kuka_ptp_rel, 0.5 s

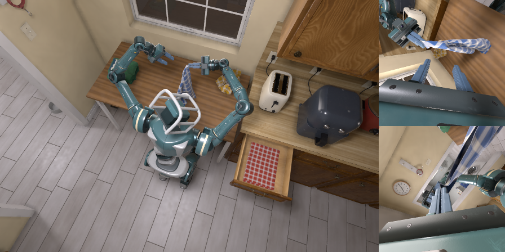R joints 138 28 -121 83 26 60 50, 427 36 1275, -21 96 -20, -60 -29 -74, 2. L joints 127 51 -67 91 -53 92 -97, 387 165 1305, 32 -64 -70, -22 67 -71, 53. Torso joints 312. Base. Camera -411 -260 2278, 40 14 -91, 36 -93 2

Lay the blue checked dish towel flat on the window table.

R: PTP_REL {A1 1.25, A2 -0.19, A3 -1.05, A4 -1.15, A5 1.07, A6 1.72, A7 6.47}
R: GRIP(1.0)
L: PTP_REL {A1 -2.31, A2 7.47, A3 -1.45, A4 5.25, A5 3.91, A6 -6.70, A7 10.64}
SET_torso({t1 1.0})
